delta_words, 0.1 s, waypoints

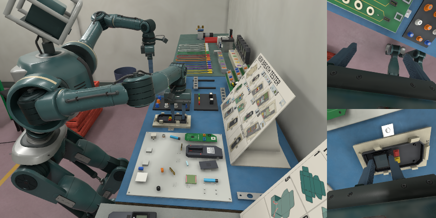R 40 537 895, 0 100 0, -99 0 12, 34. L -86 421 1221, 0 100 0, 6 0 -100, 110. Base. Camera 567, -2 49 87, 100 5 0

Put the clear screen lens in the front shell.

R down 5 tipaway 0 close 1 L near 1 B499500500
